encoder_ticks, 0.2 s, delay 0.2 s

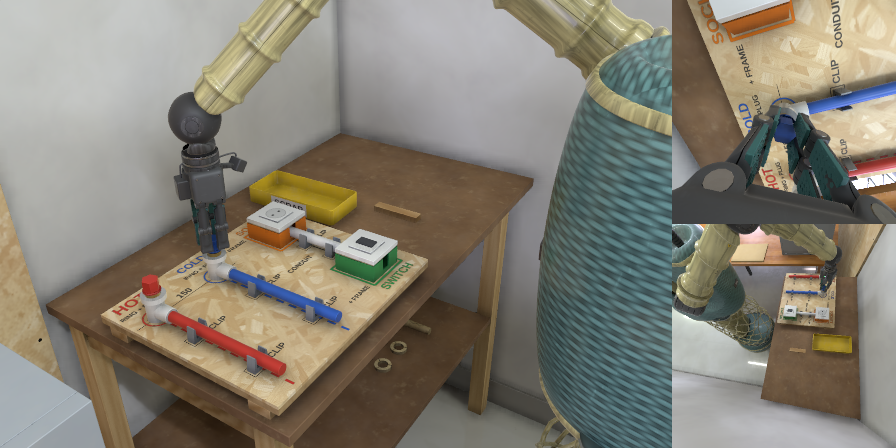R joints 131 -8 25 88 -19 -45 160, 777 80 122, 0 0 -100, -84 55 0, 21. Torso joints 615. Base. Camera 10 809 739, 48 -72 -50, -84 -54 -3
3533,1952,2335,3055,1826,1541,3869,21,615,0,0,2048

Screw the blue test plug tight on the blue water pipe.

3532,1954,2338,3053,1822,1539,3858,36,615,0,0,2048
